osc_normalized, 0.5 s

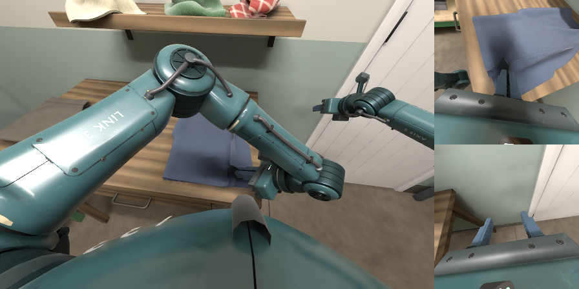R 672 -323 832, 76 4 -65, 6 -100 0, 60. L 359 -20 806, 36 68 -64, 88 -47 1, 3. Base. Head 9 49. Camera 106 11 1207, 65 10 -75, 15 -99 0

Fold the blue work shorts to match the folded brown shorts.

[0.000, 0.000, 0.000, 0.000, 0.000, 0.000, -0.08, -0.011, -0.033, -0.009, 0.010, -0.007, -0.005, 0.99, 0.000, 0.000, 0.000, 0.000, 0.000]
